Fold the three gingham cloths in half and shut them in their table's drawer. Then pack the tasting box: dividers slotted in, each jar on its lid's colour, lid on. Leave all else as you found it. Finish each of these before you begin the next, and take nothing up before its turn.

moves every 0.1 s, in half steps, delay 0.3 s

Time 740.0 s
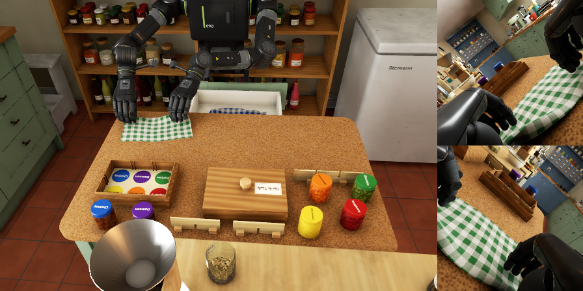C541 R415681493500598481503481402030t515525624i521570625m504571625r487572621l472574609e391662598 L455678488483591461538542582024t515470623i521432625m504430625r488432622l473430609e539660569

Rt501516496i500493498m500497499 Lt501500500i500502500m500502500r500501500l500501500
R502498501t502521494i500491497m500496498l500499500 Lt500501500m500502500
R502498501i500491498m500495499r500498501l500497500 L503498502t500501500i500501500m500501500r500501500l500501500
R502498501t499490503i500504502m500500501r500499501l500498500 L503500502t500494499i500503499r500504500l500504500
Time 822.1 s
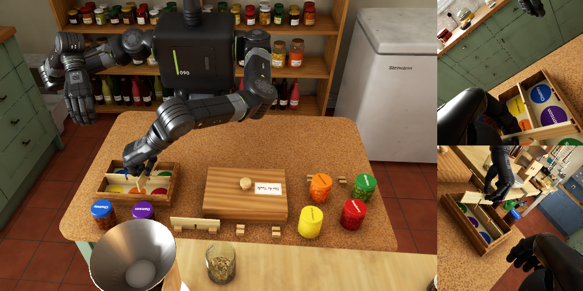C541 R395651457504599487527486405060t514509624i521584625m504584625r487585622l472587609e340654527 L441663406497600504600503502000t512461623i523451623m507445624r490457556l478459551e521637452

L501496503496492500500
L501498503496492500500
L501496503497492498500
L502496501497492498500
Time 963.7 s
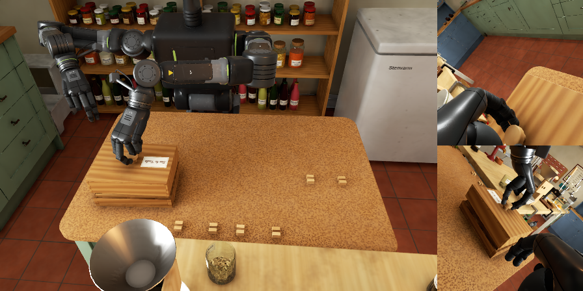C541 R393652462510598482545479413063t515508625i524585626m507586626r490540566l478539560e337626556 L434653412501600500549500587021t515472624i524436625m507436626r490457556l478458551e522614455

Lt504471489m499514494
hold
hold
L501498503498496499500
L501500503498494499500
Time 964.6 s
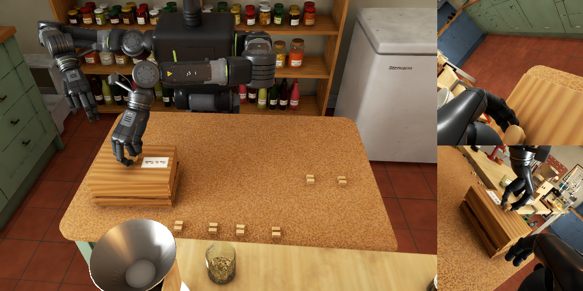C541 R393652462510598482545479413063t515508625i524585626m507586626r490540566l478539560e337626556 L434654412501600499547500588021t516473624i524436625m506437625r490457556l478458551e522614455

L503504502
hold
L502496501
hold
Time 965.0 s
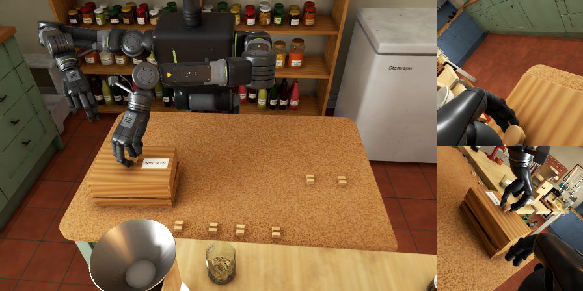C541 R393652462510598482545479413063t515508625i524585626m507586626r490540566l478539560e337626556 L434655412501600499547500588021t516473624i524436625m506437625r490457556l478458551e522615454

hold
hold
hold
hold
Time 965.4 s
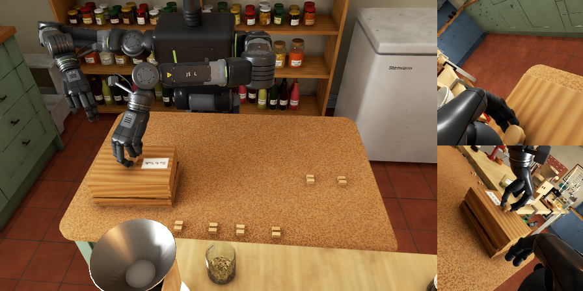C541 R393652462510598482545479413063t515508625i524585626m507586626r490540566l478539560e337626556 L433655412501600499547500588021t516473624i524436625m506437625r490457556l478458551e521615454

hold
L503498502500502500500t502470489
hold
L503498502500504500500
L503498502500504500500
L503498502499504502500
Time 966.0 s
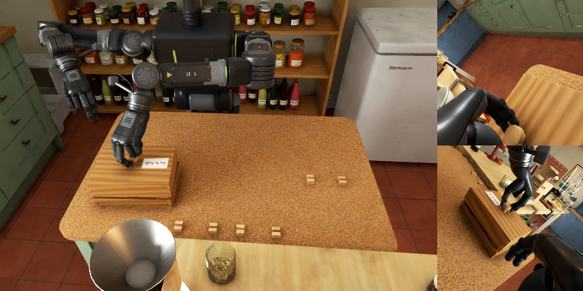C541 R393652462510598482545479413063t515508625i524585626m507586626r490540566l478539560e337626556 L434655412501600499548500588021t516473624i524436625m506437625r490457556l478458551e521615454

L503498502499504502500
L502498501
L502498501
L501500503
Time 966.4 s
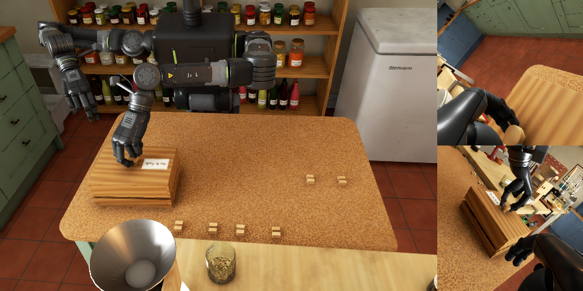C541 R393652462510598482545479413063t515508625i524585626m507586626r490540566l478539560e337626556 L434655412501600499550501587021t515473624i523437625m506437625r490457556l478458551e522615454

L502502504
L502504504
L503504502
L502502501
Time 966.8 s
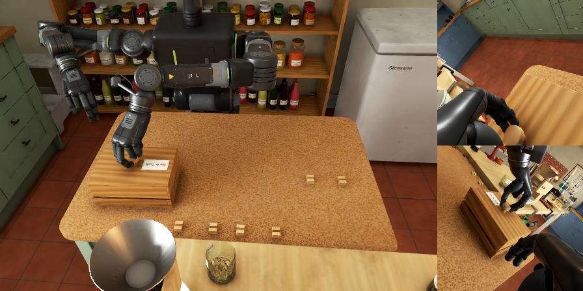C541 R393652462510598482545479413063t515508625i524585626m507586626r490540566l478539560e337626556 L434656412501600499550501586021t515473624i523436625m506437625r490457556l478458551e523616454

L502502501
hold
L503502502
L503502502
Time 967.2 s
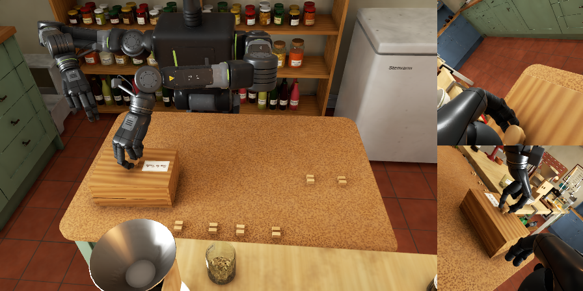C541 R393652462510598482545479413063t515508625i524585626m507586626r490540566l478539560e337626556 L434657412501600499550501586021t515473624i523436625m506437625r490457556l478458551e523617454

L503504502
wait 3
L503508502
L503510502
L503512502
L503512502501500498500
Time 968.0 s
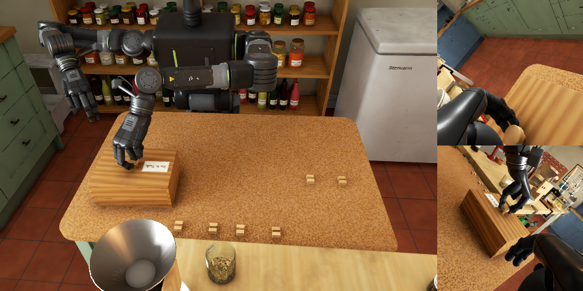C541 R393652462510598482545479413063t515508625i524585626m507586626r490540566l478539560e337626556 L434657412501600498550501586021t515473624i523436625m506437625r490457556l478458551e523617454

hold
L503514502
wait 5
L503510502
Lt501477493i498512496m500510496
Lt500492498i499504499m500504499
L503508502t500501500i500499500m500499500
Lt500501500i500499500m500499500
Lt500502500i500499500m500498500
Lt500502500i500498500m500498500
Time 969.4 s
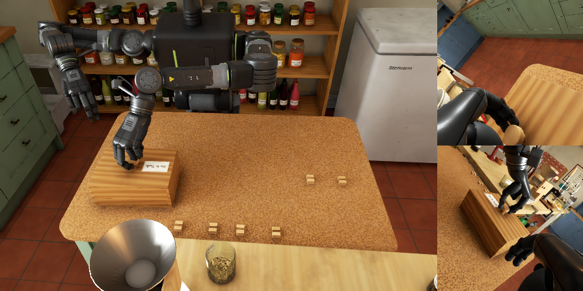C541 R393652462510598482545479413063t515508625i524585626m507586626r490540566l478539560e337626556 L434658412501600498550501586022t515473624i523436625m506436625r490457556l478458551e523617454

Lt500505500i500495500m500494500r500501501l500501501
Lt500509500i500490500m500489500r500501502
Li500491500r500502506l501502505
Lt500504500r500501504l501501504
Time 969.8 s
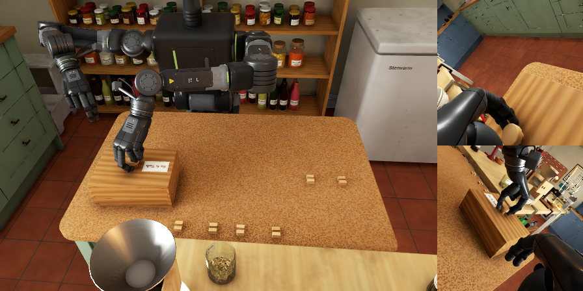C541 R393652462510598482545479413063t515508625i524585626m507586626r490540566l478539560e337626556 L434659412501600499550500586028t515476624i524433626m506434626r490457556l478458551e523618454

Lm501498500r500503504
Li500499500r500502503l500500502
Lr500501503
Ll500500502
